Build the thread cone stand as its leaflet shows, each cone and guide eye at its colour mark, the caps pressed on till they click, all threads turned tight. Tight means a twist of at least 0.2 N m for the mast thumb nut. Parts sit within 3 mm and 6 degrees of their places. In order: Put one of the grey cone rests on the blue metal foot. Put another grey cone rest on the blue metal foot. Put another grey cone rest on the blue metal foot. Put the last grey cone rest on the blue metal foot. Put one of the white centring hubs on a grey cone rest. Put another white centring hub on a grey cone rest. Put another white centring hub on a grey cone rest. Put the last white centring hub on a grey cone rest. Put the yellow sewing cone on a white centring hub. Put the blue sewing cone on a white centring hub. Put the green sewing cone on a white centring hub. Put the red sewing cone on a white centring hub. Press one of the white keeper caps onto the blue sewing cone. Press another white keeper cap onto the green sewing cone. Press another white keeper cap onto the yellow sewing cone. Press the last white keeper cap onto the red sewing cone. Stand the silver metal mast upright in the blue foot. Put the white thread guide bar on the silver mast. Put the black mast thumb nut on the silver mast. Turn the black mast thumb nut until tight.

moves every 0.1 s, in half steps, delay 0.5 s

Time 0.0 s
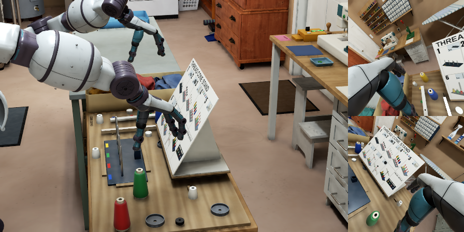C523 R485676620501600500583499555119t521486652i530630654m506630655e366579569 L468662776499600500417499445119t522514652i530370654m506370654e357648822

hold
R500496500e501490507 L500496500e503506498
R499486498e500470520 L499486498e509516493
R499472498e499452528 L499472498e513514487
R500460500e498440530 L498460501e515504483
R500450500502500499500e498436530 L498450501e514496482
R500448500e497438525 L499448498502500499500e512488480
R499452498e499442521 L500452497e511482481
R500456500e501446517 L500456500e506478485
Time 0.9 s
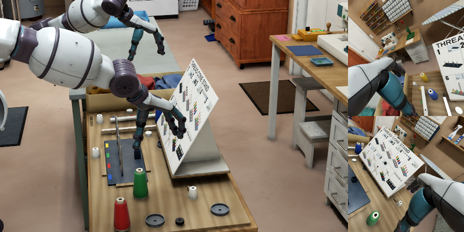C523 R484674620501600500583499555119t521486652i530630654m506630655e366576570 L468660775499600500416499445119t522514652i530370654m506370654e358649821

R500458500e501448514 L500458500e506476485
R498458501e500450513 L500458500e505474486
R500458500e500450513 L500456500e505472486
R500456500e500452510 L500458500e505474486
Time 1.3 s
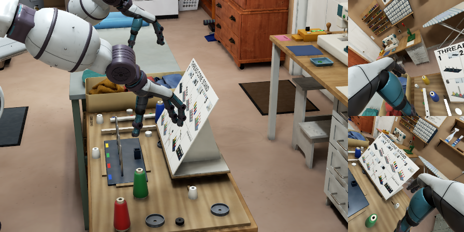C523 R484664620502600501583498555119t521486652i530630654m506630655e365563577 L468649775500600500416500445119t522514652i530370654m506370654e361649818

R500454500e499452508 L500454500e506472485
R500454500e498454504 L500456500e506474485
R500456500e500456500 L500456500e505472484
R500456500e500456500 L500458500e505472484
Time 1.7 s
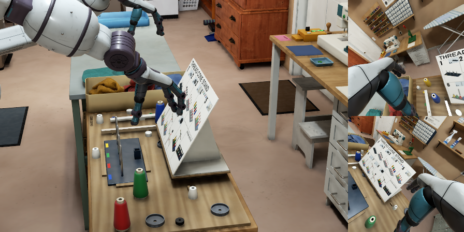C523 R484655620502600501583498555119t521486652i530630654m506630655e365552580 L468639775500600500416500445119t522514652i530370654m506370654e362644815

R502458499e501456502 L500456500e506474482
R500460500e502456503 L501462502e507480479
R501470502e507458499 L503472500e504486479
R501482502e509466498 L503486500e504496482
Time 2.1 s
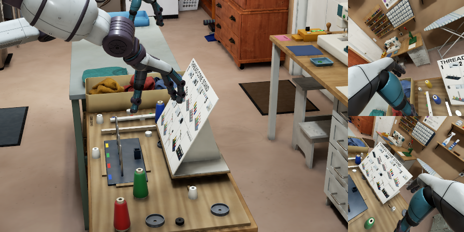C523 R484645620502600501583498555119t521486652i530630654m506630655e365542582 L468630775500600500416500445119t522514652i530370654m506370654e363638812

R503496500498500501500e508484501 L503500500500500503500e506510482
Le505512491
hold
R498496501 L498494501
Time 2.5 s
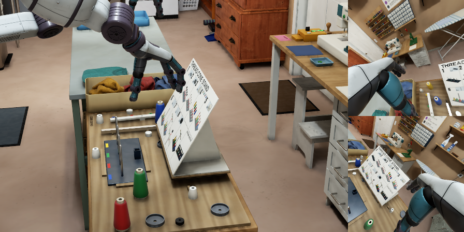C523 R484636620502600501583498555119t521486652i530630654m506630655e365533582 L468621776500600500416500445119t522514652i530370654m506370654e364633808

hold
B500500499
B500498491
B501495477
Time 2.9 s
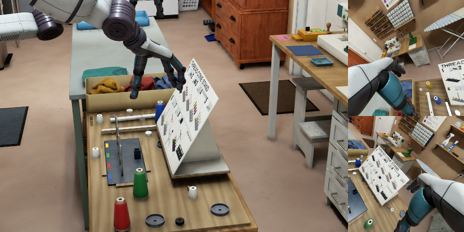C523 R485636620501600500583500555119t521486652i530630654m506630655e367528582 L468621776498600500416499445119t522514652i530370654m506370654e365634805

B502491461
B503487447
B504484437
B504483430
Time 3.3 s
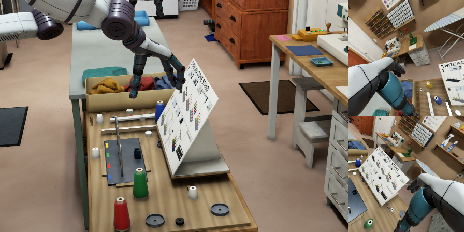C523 R484635620501600500583499555119t521486652i530630654m506630655e367528582 L468620775499600500416499445119t522514652i530370654m506370654e365634805

R500500497 B503483429
B503484431
B503486438
B503488448
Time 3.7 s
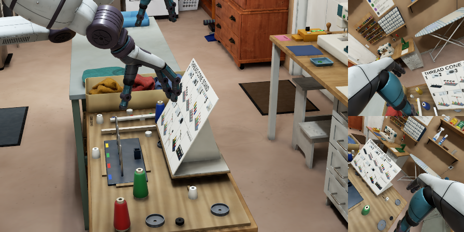C523 R479635593501600499590499544119t521486652i530630654m506630655e359528572 L482621749499600500410499456119t522514652i530370654m506370654e380634793

B502491463
B501495479
hold
hold
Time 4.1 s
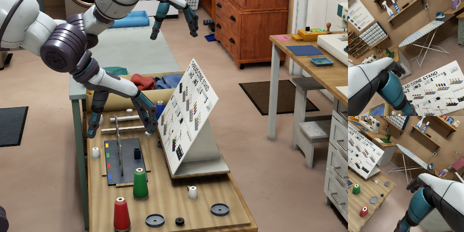C523 R463635549501600500597499525119t521486652i530630654m506630655e341529553 L498621701498600501403499476119t522514652i530370654m506370654e407633766

hold
hold
hold
hold
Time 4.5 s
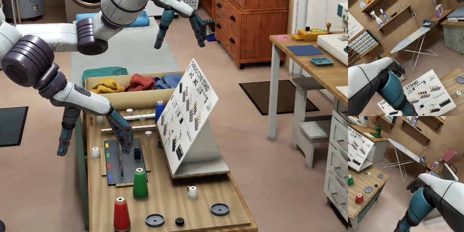C523 R452636530501600500599499516119t521486652i530630654m506630655e329529545 L502621678499600501401499485119t522514652i530370654m506370654e420633748

hold
hold
hold
L483518514501504492500e486508547
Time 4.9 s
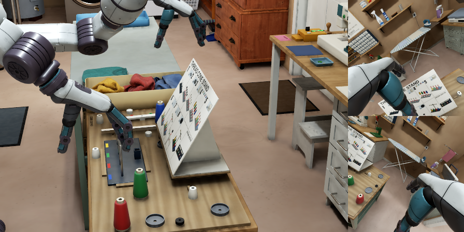C523 R452635532501600499599499516119t521486652i530630654m506630655e329528545 L502620680499600501401499485119t522514652i530370654m506370654e420633749

L464540526502508483500e472530585
L444560542504512476500e457562604
L434570549506514472500
L431576551507516469500
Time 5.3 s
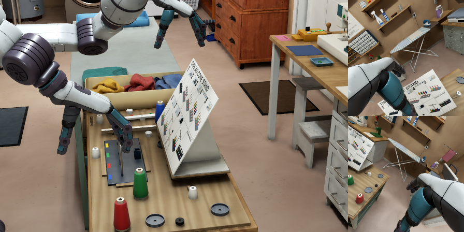C523 R452635531501600500599499516119t521486652i530630654m506630655e329529545 L502620679499600501401499485119t522514652i530370654m506370654e420633748

L431580549508516471500
L433580547509516473500e418592590
L436578548509514473500
L434580549511514471500
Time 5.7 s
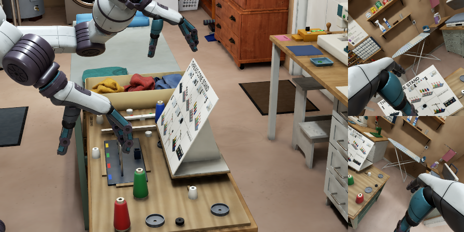C523 R452635531501600500599499516119t521486652i530630654m506630655e329529545 L494630685513599503401513491119t522514652i530370654m506370654e415640762

L433582550511514471500
L433584550513514472500
L435584550513514472500e371544585
L439586548513514472500e365534580
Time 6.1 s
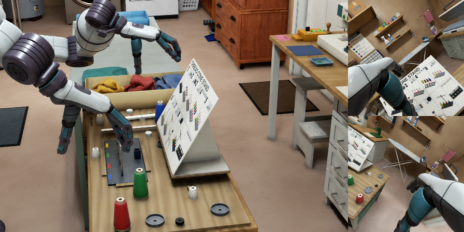C523 R452635531501600500599499516119t521486652i530630654m506630655e329529545 L481645696535593506406535504119t522514652i530370654m506370654e400658784

L439588548515512471500e359528572
L440590550515512471500
L441590548516512472500
L444594549518510471500e364510540
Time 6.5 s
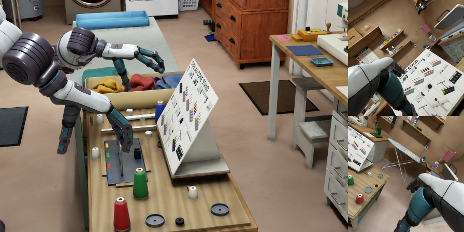C523 R452635531501600500599499516119t521486652i530630654m506630655e329528545 L468662706555583509417554517119t522514652i530370654m506370654e376673802

L449594548518508471500e377506530
L456596544518508471500e391508519
L465596540517508474500e412512508
L479580529515506481500
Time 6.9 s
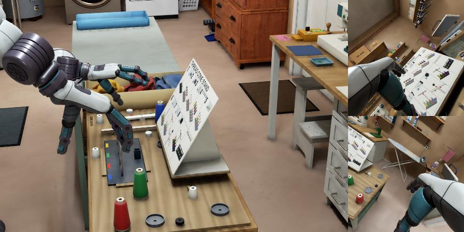C523 R452635531501600500599499516119t521486652i530630654m506630655e329529545 L455679717573568511432567530119t522514652i530370654m506370654e347679818

L495556516510504487500
L503528508
hold
L500502500500500500500
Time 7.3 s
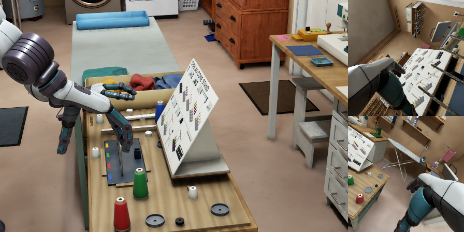C523 R452635531501600500599499516119t521486652i530630654m506630655e329529545 L445697726586549514450575543119t522514652i530370654m506370654e321681824

hold
hold
hold
L487498480500494500500
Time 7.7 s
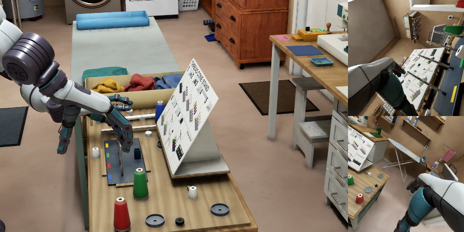C523 R452635531501600500599499516119t521486652i530630654m506630655e329528545 L444707729590541514458577549119t522514652i530370654m506370654e313684824

L472496458500488503500
L463494433500482503500e523568454
L464490414500478503500e534594430
L475492403498474501500e545616402
L490492399500474500500e553622380
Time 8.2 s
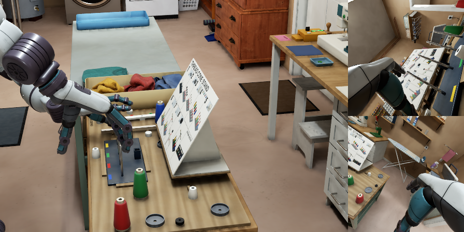C523 R452635531501600500599499516119t521486652i530630654m506630655e329528545 L444707729590541514458577549119t522514652i530370654m506370654e313684824

L510494399502476499500e562616365
L528496402502476499500e568602356
L546500416502476499500e567580361
L553504431502480499500e560556379
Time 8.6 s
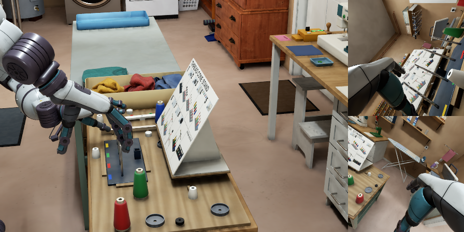C523 R452635531501600500599499516119t521486652i530630654m506630655e329528545 L437706717587542524451576543119t521514652i530370654m506370654e317697815

L542510457500486497500e541532420
L528510481500492497500
hold
L503502500
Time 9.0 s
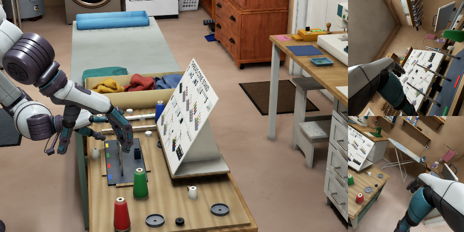C523 R452635531501600499599499516119t521486652i530630654m506630655e329528545 L438704697582542539444576534119t521514652i530370654m506370654e329721787

L500500500500500500500
hold
hold
hold
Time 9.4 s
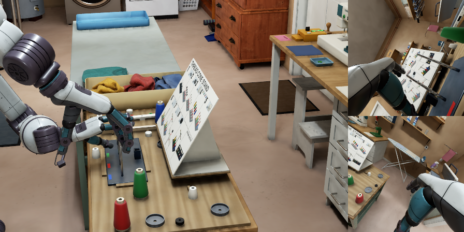C523 R452635531501600500599499516119t521486652i530630654m506630655e329528545 L447706687577541549442576528119t521514652i530370654m506370654e338729769

Li501500500
Li502500500m502500500
Li503500500m503500500
Li503500500
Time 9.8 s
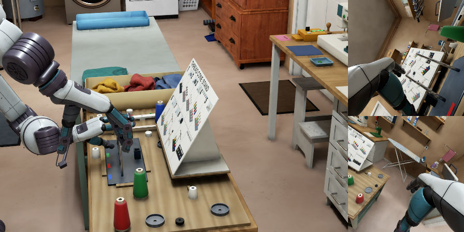C523 R452635531501600500599499516119t521486652i530630654m506630655e329528545 L447706687577541549442577528119t521514652i530370654m506370654e339729768

hold
hold
hold
hold
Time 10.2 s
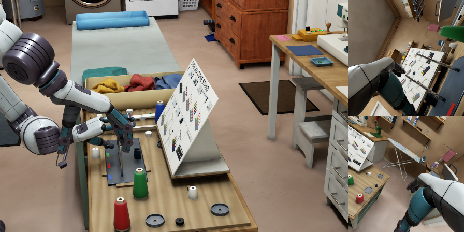C523 R452635531501600500599499516119t521486652i530630654m506630655e329528545 L447706687577541549442577528119t521514652i531371654m507370654e339729768

L501486504503504510500t500497501i500506501m500504500
L502470509506508521500t500494501i500510501m500507500
R500500500 L500458516507512528500t500490501i500512500m500510500
L498458524506514533500t500489501i500511500m500511500e535468536
L497462532507516535500t500489500i500510500m500511500e540458548
L497466538506516533500t500489500i500510500m500511500e535452554
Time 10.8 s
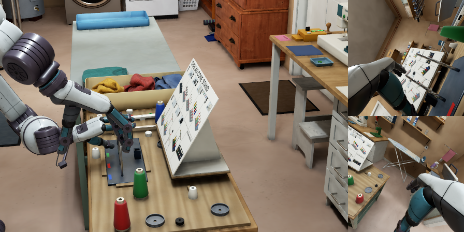C523 R452635531501600500599499516119t521486652i530630654m506630655e329528545 L447706687577541549442577528119t521514652i534371654m509370654e339729768

L495472542504518535500t500489500i500511500m500511500
L496476544504518535500t500489500i500511500m500511500
L496482546503520533500t500489500i500511500m500511500
L497484548503520533500t500490500i500511500m500511500
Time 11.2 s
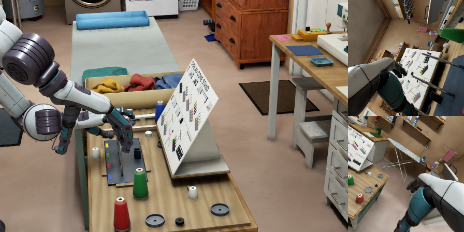C523 R452635531501600500599499516119t521486652i530630654m506630655e329529545 L447699690572552546431563536102t522504653i534384654m509380654e344725774

L497486548502522532500t500491500i500511500m500511500
L497490548500522533500t500491500i500511500m500511500
L498492550499522531500t500491500i500505500m500511500
L498492550499524531500t500490500i500504500m500505500
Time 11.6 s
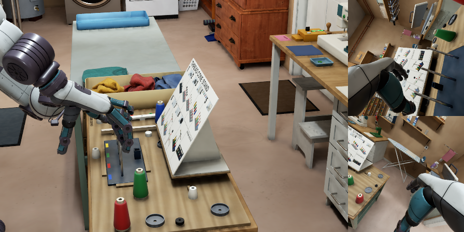C523 R452635531501600500599499516119t521486652i530630654m506630655e329529545 L446694698563567540424543548075t522491653i534397655m509394654e350714786

L498496550496524531500t500497500m500504500
L499498551496524531500t500496500
L499500551495526529500i500502500m500502500
L499502551495526529500t500492498i500504499m500504499
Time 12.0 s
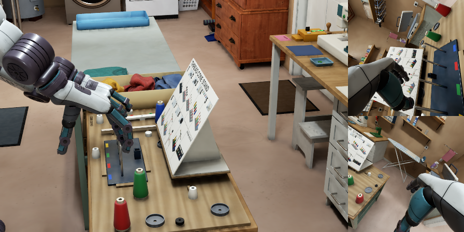C523 R452635531501600500599499516119t521486652i530630654m506630655e329529545 L444692708552579533425523562050t522479653i534411655m509407654e351701800

L499502551494526528500t500499500i500500499m501500500
L499504551494526528500i500499500m500499500
L499506551493528526500
L501508550491528527500t500501500
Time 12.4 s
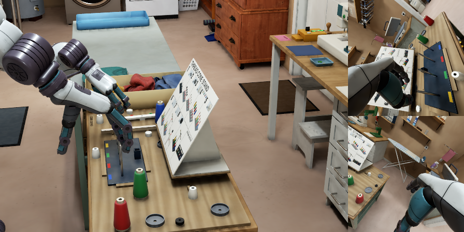C523 R452635531501600500599499516119t521486652i530630654m506630655e329529545 L443691718539589525434508574037t522472654i534415655m509414655e348687812

L500510548490528526500
L499512551490528523500
L498518560490526523500
L495522572490522520500
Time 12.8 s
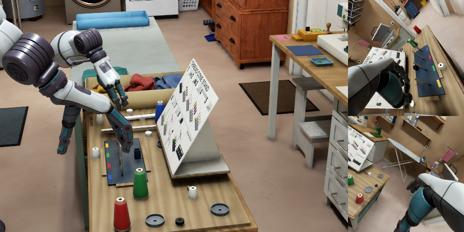C523 R452635531501600500599499516119t521486652i530630654m506630655e329529545 L442692728524596516449499586033t522469653i534416654m509415654e345677820

L492532587495514514500
L488542598e453482524
L486552599
L487558594
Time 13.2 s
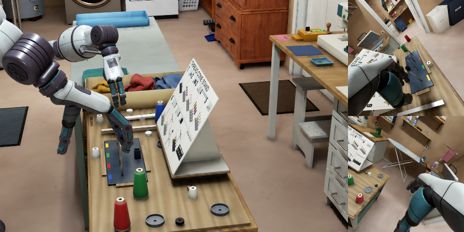C523 R452635531501600500599499516119t521486652i530630654m506630655e329528545 L440693738510599505469498595034t522469653i534415655m509414654e344674822

L489568580
L493574566
L495568539
L496554518
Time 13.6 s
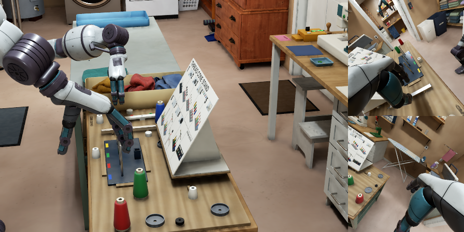C523 R452635531501600500599499516119t521486652i530630654m506630655e329529545 L438699755501600500480500598035t522470653i534415655m509414654e338671825

L499530506
hold
L500500500
hold
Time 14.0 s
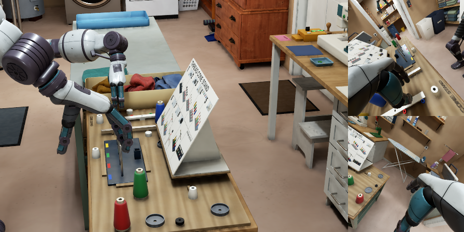C523 R452635531501600500599499516119t521486652i530630654m506630655e329529545 L436713772500600500480500598035t522470653i534415655m509414654e329671828

hold
hold
L499506498
L499518496
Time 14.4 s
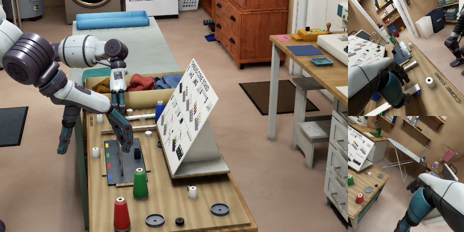C523 R452635531501600500599499516119t521486652i530630654m506630655e329528545 L436720775500600500480500598035t522470653i534415655m509414654e327673827

L498532494
L498540497
L499536498
L500524500
L500514500500502500500
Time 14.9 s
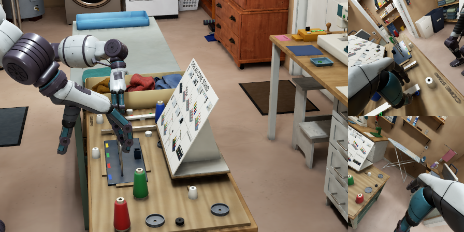C523 R452635531501600500599499516119t521486652i530630654m506630655e329528545 L436720775500600500480500598035t522470653i534415655m509414654e327673827

L500506500
hold
hold
L500504500t499499500i500499500
